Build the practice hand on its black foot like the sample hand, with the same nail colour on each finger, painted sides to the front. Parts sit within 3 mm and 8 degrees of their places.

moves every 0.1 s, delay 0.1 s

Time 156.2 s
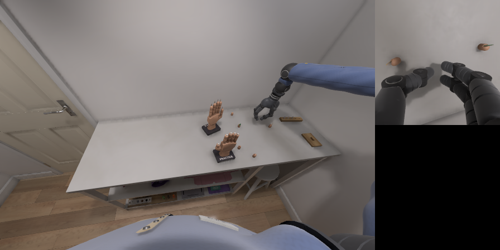C548 R638669421490599498405491529011t500482676i515516678m485516678e666546321

R548499505501539491500
R549498506502539492500
R548498505504539492500
R548498505505539492500e498506502
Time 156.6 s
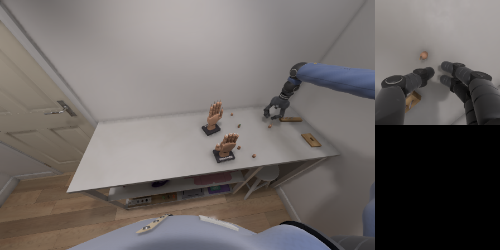C548 R660669425502600501438500579011t500482676i515516678m485516678e667550320

R548497505506539493500e498507504
R547496506507539493500e496509505
R545498505508537493500e496511505
R540498505509533494500e497510505
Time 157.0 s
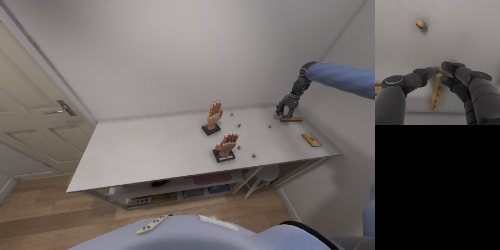C548 R685668428515599505502495600011t500482676i515516678m485516678e667552319

R537498504509530495500e496509506
R532498504508526495500e494510507
R528499503507523495500e493512507
R524497503507519496500
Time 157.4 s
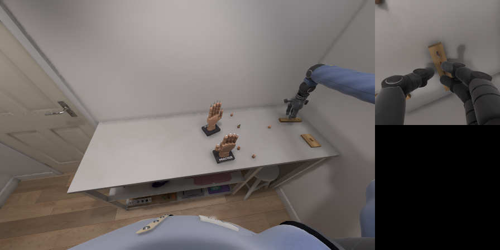C548 R702669430524597507544483588011t500482676i515516678m485516678e666555320

R520497502506516497500
R514499500505512498500
R509499500504508498500
R505501500502505499500
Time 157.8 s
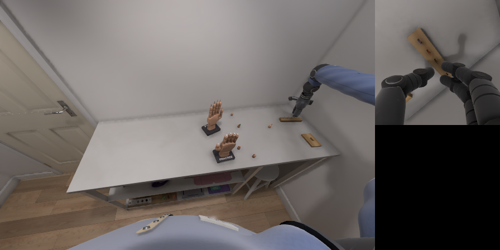C548 R711669431529595509562474574011t500482676i515516678m485516678e666558320

R502504500
R500503499501501499500
hold
R498497498500500500500
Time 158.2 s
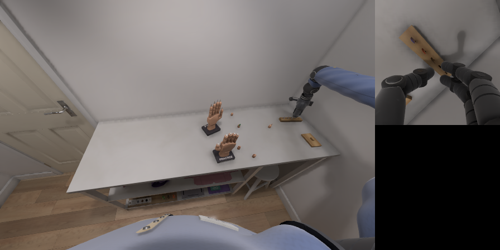C548 R712671432530595509564473572011t500482676i515516678m485516678e666559320

hold
R499498499
R499500499
R499504499
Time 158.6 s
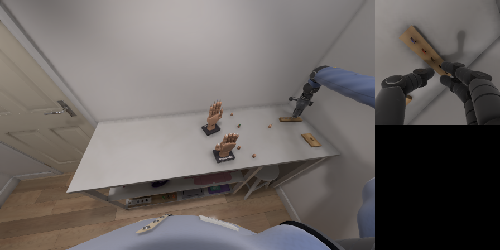C548 R712671432530595509564473572011t500482676i515516678m485516678e665559321

R499509499
R498512498
R498512499t500504500i500496500m500497500
R499506499m500496500
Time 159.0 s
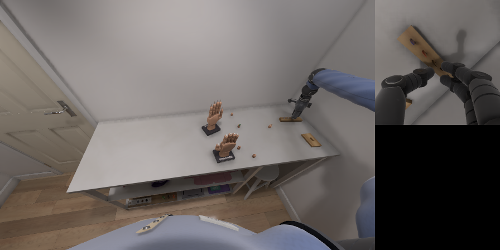C548 R712676432530595508564473572011t500483676i515516678m485516678e664562322

Rt500504500i500495500m500496500
Rt500504500i500495500m500496500
Rt500504500i500495500m500496500
Rt500504500i500496500m500496500
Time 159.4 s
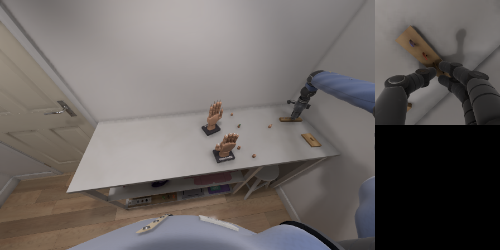C548 R712678432530595509564473572000t500488676i515510678m485511678e664563322

Rt500501500i500499500m500499500
Rt500501499i500499499
Rt500502499i500498499m500499499
Rm500499500
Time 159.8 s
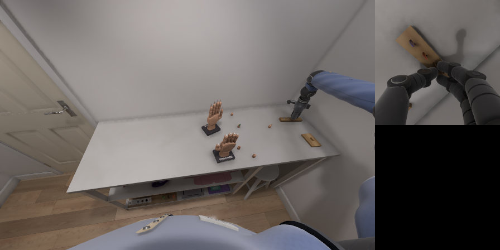C548 R712678432530595509564473572000t500490676i515508678m485509678e664563322

R498496498
R497488498t500501500
R496479497500499500500
R492468495499496501500
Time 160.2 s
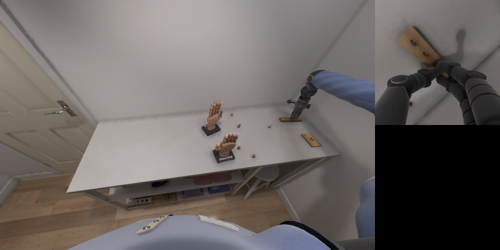C548 R712675432530595509564473572000t500491676i515508678m485508678e666560320

R487460492498494501500e506482492
R480466489498491502500e509482491
R474477486497488502500
R468489483496484503500
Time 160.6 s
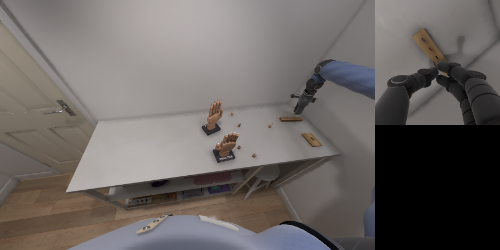C548 R705659428527596510556476579000t500491676i515508678m485508678e672550313

R462497480495481504500
R455500476495478504500
R449500473495474504500e512499480
R444499470495471505500
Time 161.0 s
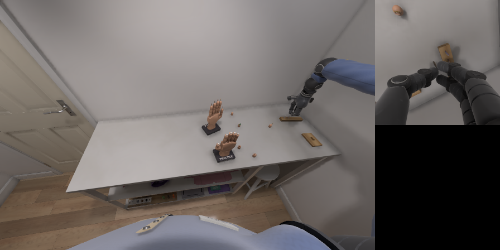C548 R688658419520597512529483594000t500491676i515508678m485508678e678549302

R439499468496469505500
R437501467497468505500e510500479
R436500466497468506500e509498481
R437499467498468506500e509501481
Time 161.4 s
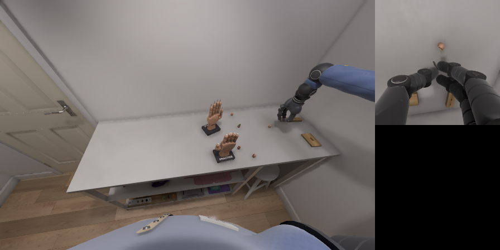C548 R661659406509599514484488598000t500491676i515508678m485508678e684549292

R437500466499467505500e507503484
R437500466501467505500e506504484
R436500467502467505500e506505485
R437500467503468504500e506505487
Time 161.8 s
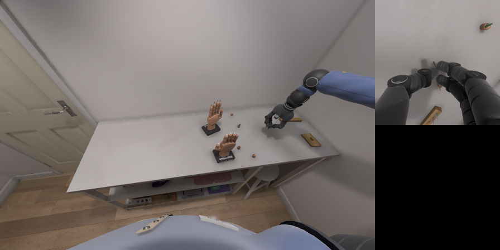C548 R634659392496599516440485579000t500491676i515508678m485508678e687549284

R437500468503468504500e504503492
R443500470504470504500e502503493
R447500472504472504500e501505495
R453499475504476503500e503504496
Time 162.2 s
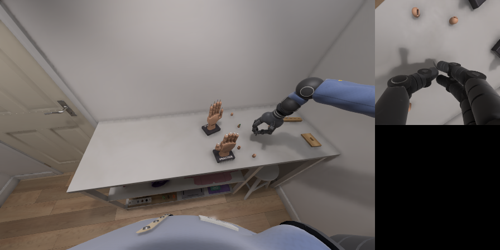C548 R611659380486597517414479547000t500491676i515508678m485508678e688550283

R459500478505480503500e501503496
R466504482504483503500
R472509485503486502500
R478517489503489502500
